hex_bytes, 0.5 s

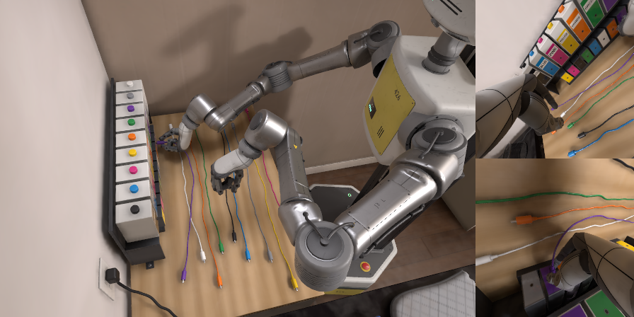R -244 907 765, -90 40 17, 21 75 -62, 3, tips 16 37 134, 17 65 136, 7 49 68, -11 47 60. L 3 770 476, 6 96 -26, 97 0 23, 11, tips 15 -31 134, 17 -70 136, 7 -47 81, -11 -43 71. Base. Camera 966, 4 79 61, 100 -4 0

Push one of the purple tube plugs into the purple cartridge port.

85581C7A086F7FE838EC27F57D08027FD83680480080080D8007F980D800800800800800800E41800800800800800800800800800800800800800800800
